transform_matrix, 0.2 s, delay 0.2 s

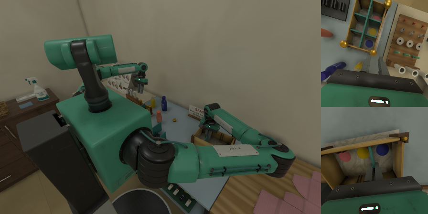R 574 -179 70, 0 -1 -100, -10 100 -1, 5. L 559 469 184, -31 -3 -95, -9 100 0, 24. Base. Camera -91 -458 772, 57 60 -56, 70 -71 -6
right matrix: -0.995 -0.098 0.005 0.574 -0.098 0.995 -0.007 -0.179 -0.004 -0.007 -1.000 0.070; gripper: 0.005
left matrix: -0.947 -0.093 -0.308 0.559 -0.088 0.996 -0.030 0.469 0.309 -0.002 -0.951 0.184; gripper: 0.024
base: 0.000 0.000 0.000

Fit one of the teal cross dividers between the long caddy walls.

right matrix: -0.995 -0.098 0.003 0.574 -0.098 0.995 -0.008 -0.180 -0.002 -0.009 -1.000 0.068; gripper: 0.024
left matrix: -0.947 -0.093 -0.308 0.559 -0.088 0.996 -0.029 0.469 0.310 -0.001 -0.951 0.183
